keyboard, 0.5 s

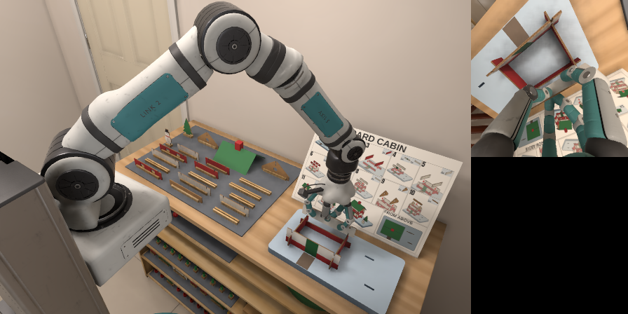R 266 673 626, 0 100 0, 61 0 79, 2, tips 0 -6 145, 41 -13 147, 6 9 146, -6 8 146, -41 -13 147. Base. Camera 1577, -1 59 81, 100 1 0

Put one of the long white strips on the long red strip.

> a1 f3 x2
